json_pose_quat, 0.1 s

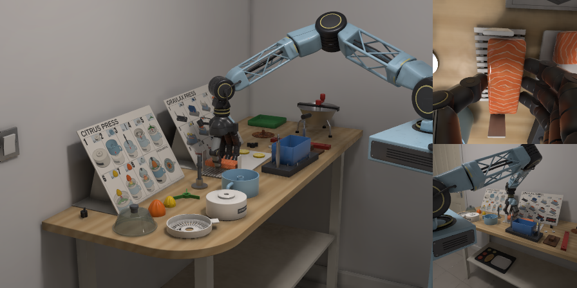R 762 282 60, 0 -3 -100, 28 -96 3, 48, tips 0 -37 175, 30 34 178, 0 35 178, -30 35 178. Base. Camera -858 1964 813, 67 -68 -28, -71 -70 0
{"arm": {"position": [0.762, 0.282, 0.060], "rotation": [0.013, 0.990, 0.143, -0.001], "gripper": 0.048, "thumb": [0.000, -0.037, 0.175], "index": [0.030, 0.034, 0.178], "middle": [0.000, 0.035, 0.178], "ring": [-0.030, 0.035, 0.178]}, "base": [0.000, 0.000, 0.000]}

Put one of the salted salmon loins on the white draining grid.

{"arm": {"position": [0.761, 0.290, 0.051], "rotation": [0.013, 0.990, 0.143, 0.000], "gripper": 0.033, "thumb": [0.000, -0.025, 0.173], "index": [0.030, 0.028, 0.177], "middle": [0.000, 0.028, 0.177], "ring": [-0.030, 0.029, 0.177]}}
